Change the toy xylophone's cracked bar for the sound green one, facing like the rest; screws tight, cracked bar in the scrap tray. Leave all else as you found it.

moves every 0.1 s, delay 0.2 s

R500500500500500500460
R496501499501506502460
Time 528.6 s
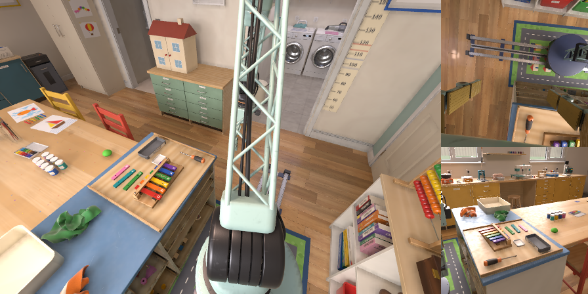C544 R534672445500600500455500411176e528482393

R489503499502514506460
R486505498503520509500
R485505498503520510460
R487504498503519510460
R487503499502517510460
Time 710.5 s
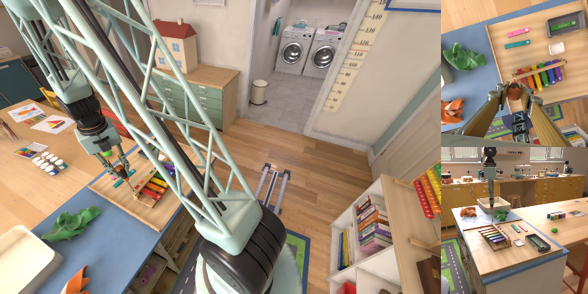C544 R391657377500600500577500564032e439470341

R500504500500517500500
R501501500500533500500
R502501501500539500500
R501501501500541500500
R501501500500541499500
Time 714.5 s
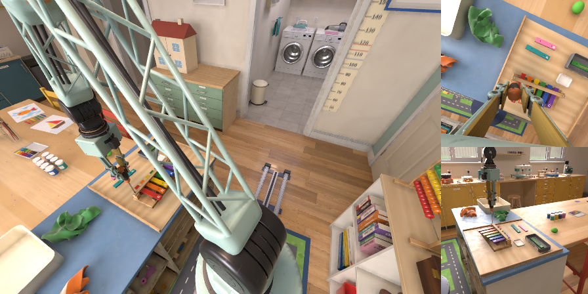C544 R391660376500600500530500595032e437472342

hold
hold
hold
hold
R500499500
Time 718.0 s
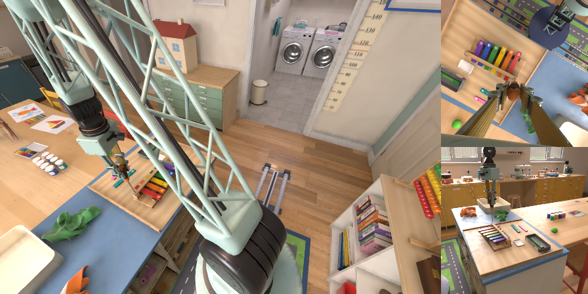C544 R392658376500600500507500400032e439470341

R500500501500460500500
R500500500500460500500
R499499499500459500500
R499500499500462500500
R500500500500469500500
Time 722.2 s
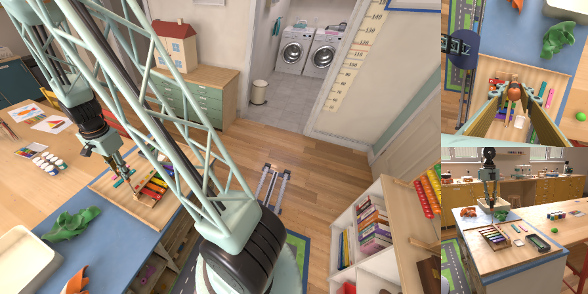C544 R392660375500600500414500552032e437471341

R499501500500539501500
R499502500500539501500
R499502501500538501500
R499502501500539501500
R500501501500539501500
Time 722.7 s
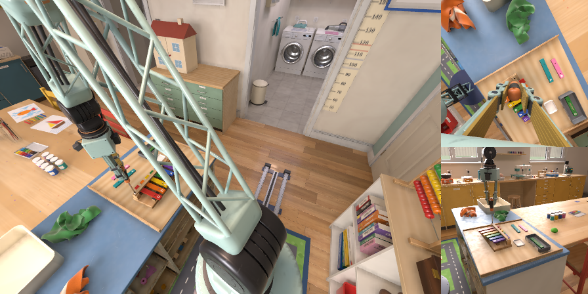C544 R391660376500600500466500594032e436472341

R500501501500533500500
R500501501500527500500
R500501500500519500500
R500501500500511500500
R500501500500505500500
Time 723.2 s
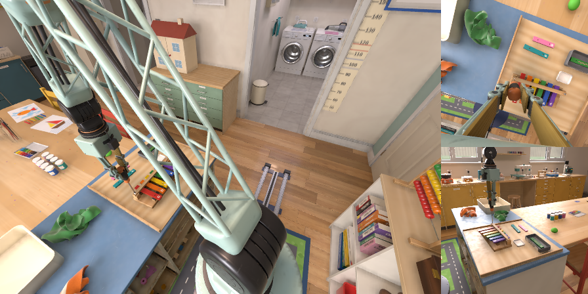C544 R391660376500600500531500595032e437472342

hold
hold
hold
R500499500
R500497500
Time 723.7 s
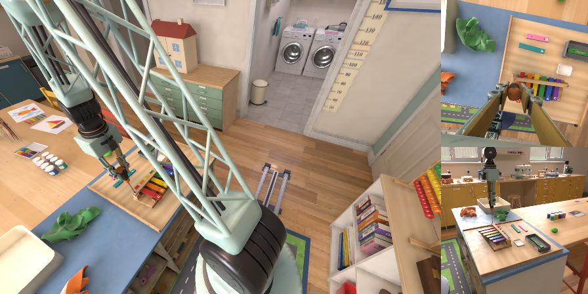C544 R391660376500600500541500591032e437472342

R500496500
R500496500500497500500
R500497500500482500500
R500499499500467500500
R500500498500461500500
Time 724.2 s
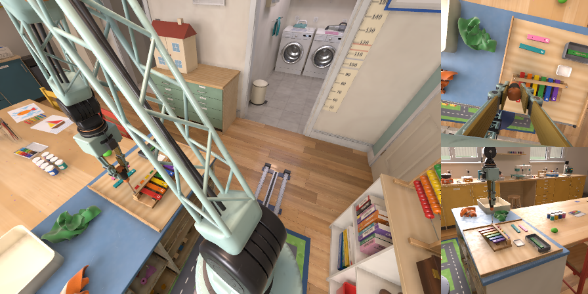C544 R391658376500600500530500595032e438471341

R500500498500461500500
R501499499500461500500
R501499499500461500500
R501500499500462500500
R501500499500462500500
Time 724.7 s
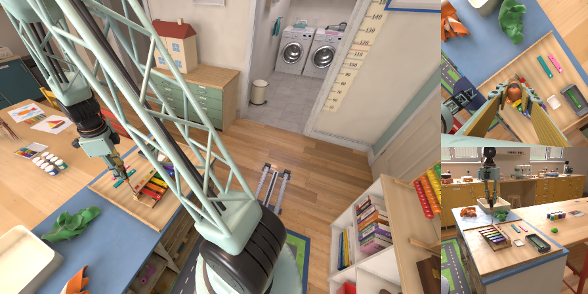C544 R391658375500600500463500593032e438471341

R501500500500461500500
R501499500500461499500
R502500500500461499500
R501500500500461500500
R501500500500461500500
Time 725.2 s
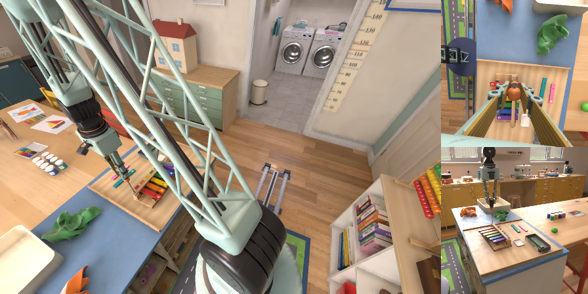C544 R392658375500600500410500544032e438470340

R502499500500461500500
R502500500500461500500
R501500501500461500500
R501500501500461500500
R501499501500461500500
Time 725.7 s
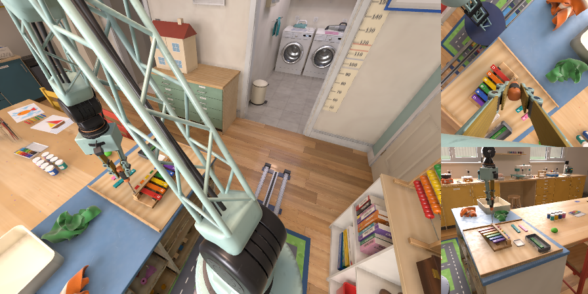C544 R392658375500600500404500470032e438470341

R501499501500461500500
R501500501500461500500
R500500501500461500500
R500500501500461500500
R500500502501461500500
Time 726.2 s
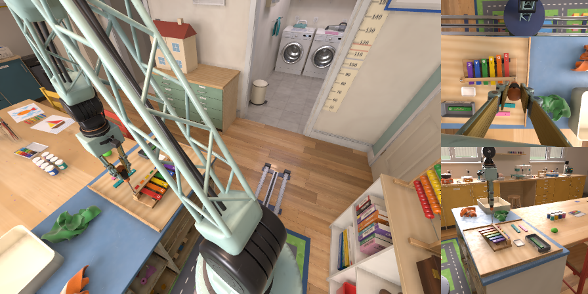C544 R393658376500600499457499410032e439470341

R500500502501461500500
R500499501500461500500
R499500501500461500500
R499500501500461500500
R499500501500461500500
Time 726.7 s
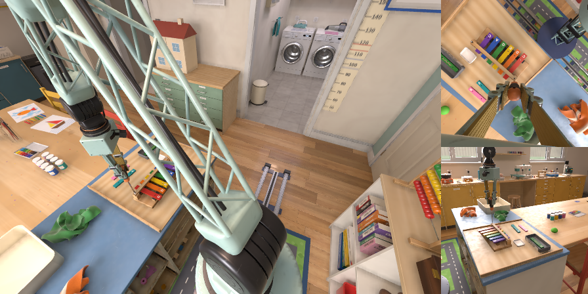C544 R393658376500600500530500405032e439471342

R499499501500461500500
R498500501500460500500
R499500501500463500500
R499500500500469500500
R500500500500477500500
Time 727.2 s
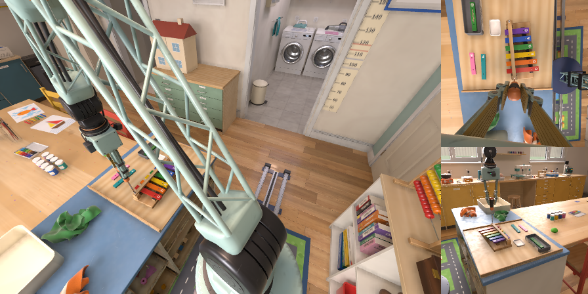C544 R392658377500600500587500451032e438471342

R500500500501485500500
R500500500500492500500
R500499499500497500500
R500500500500499500500
hold
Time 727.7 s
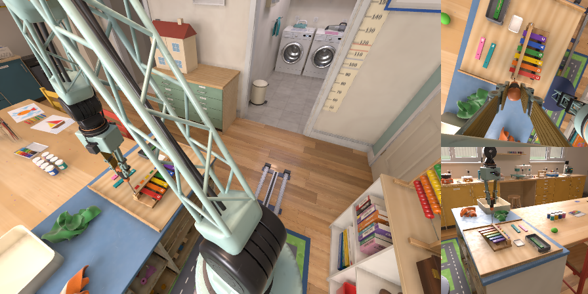C544 R392658377500600500597500475032e438471342

hold
R499500500
R499501501
R499504501
R500506500500502500500
R501505499500517501500
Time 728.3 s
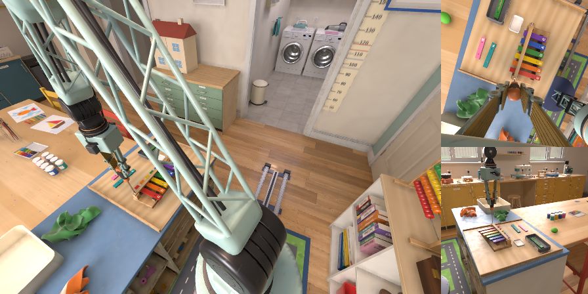C544 R392659377500600500597500475032e438472342

R501502499500533501500
R501502500500540500500
R500502500499541500500
R501502499500541500500
R502502498500540500500
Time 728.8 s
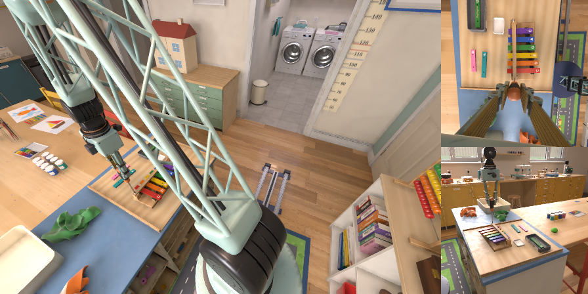C544 R392660377500600500579500439032e437472342

R501502498500540500500
R500502499499539500500
R500502499499539500500
R500502499499540500500
R500502498500540500500
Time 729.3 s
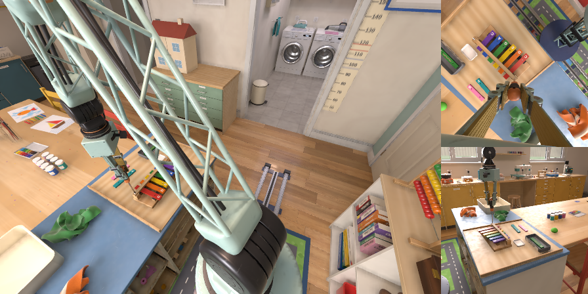C544 R393660376500600500507500400032e438471342

R500502498500539500500
R499502498499539500500
R499502499499539500500
R499502499499539501500
R499502499499540501500
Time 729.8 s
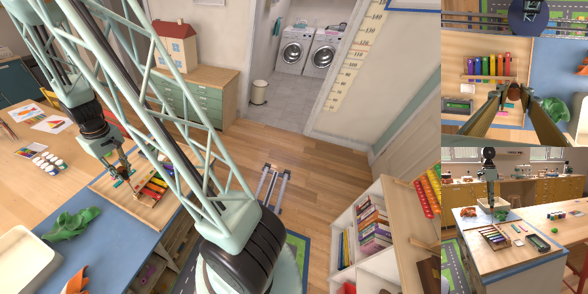C544 R392660376500600501437501422032e437471341

R499502499499540501500
R498502499499539501500
R499502499500539501500
R499502500500539501500
R498502500499539501500
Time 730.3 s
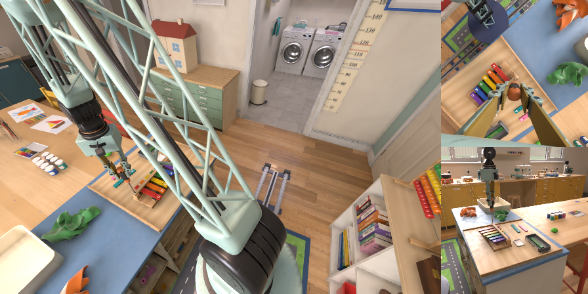C544 R392660375501600500401501486032e437471341

R498502500499540501500
R498502500500540501500
R499502500500539501500
R499502501500539501500
R499502501500540501500
